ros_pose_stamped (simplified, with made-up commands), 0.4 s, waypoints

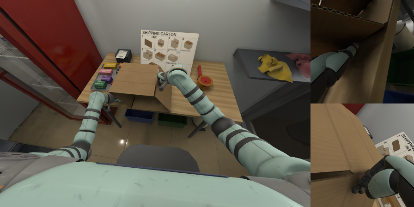R 518 18 145, 12 8 -99, 84 53 14, 0, tips 11 47 99, 16 31 101, 3 43 106. L 466 268 -25, 12 -12 -99, -67 72 -17, 25, tips 47 -87 62, 27 -121 81, 2 -128 86. Base. Camera 77 7 617, 53 5 -84, 9 -100 0
right_pose: {position: {x: 0.5180, y: 0.0175, z: 0.1449}, orientation: {x: 0.480, y: 0.875, z: 0.062, w: 0.033}}
right_gripper: {position: 0.0000}
right_thumb: {thumb_x: 0.0107, thumb_y: 0.0467, thumb_z: 0.0995}
right_index: {index_x: 0.0165, index_y: 0.0312, index_z: 0.1007}
right_middle: {middle_x: 0.0026, middle_y: 0.0427, middle_z: 0.1058}
left_pose: {position: {x: 0.4663, y: 0.2683, z: -0.0248}, orientation: {x: -0.364, y: 0.927, z: -0.080, w: 0.033}}
left_gripper: {position: 0.0249}
left_thumb: {thumb_x: 0.0469, thumb_y: -0.0872, thumb_z: 0.0621}
left_index: {index_x: 0.0265, index_y: -0.1210, index_z: 0.0809}
left_middle: {middle_x: 0.0022, middle_y: -0.1284, middle_z: 0.0865}
base: {forward: 0.0000, left: 0.0000, turn_left: 0.000}

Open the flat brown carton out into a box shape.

right_pose: {position: {x: 0.5185, y: 0.0172, z: 0.1442}, orientation: {x: 0.480, y: 0.875, z: 0.062, w: 0.033}}
right_gripper: {position: 0.0003}
right_thumb: {thumb_x: 0.0126, thumb_y: 0.0446, thumb_z: 0.1027}
right_index: {index_x: 0.0184, index_y: 0.0356, index_z: 0.1006}
right_middle: {middle_x: 0.0034, middle_y: 0.0378, middle_z: 0.1037}
left_pose: {position: {x: 0.4655, y: 0.2684, z: -0.0273}, orientation: {x: -0.362, y: 0.929, z: -0.074, w: 0.030}}
left_gripper: {position: 0.0225}
left_thumb: {thumb_x: 0.0459, thumb_y: -0.0872, thumb_z: 0.0622}
left_index: {index_x: 0.0212, index_y: -0.1220, index_z: 0.0791}
left_middle: {middle_x: 0.0063, middle_y: -0.1244, middle_z: 0.0885}
base: {forward: 0.0000, left: -0.0001, turn_left: 0.000}
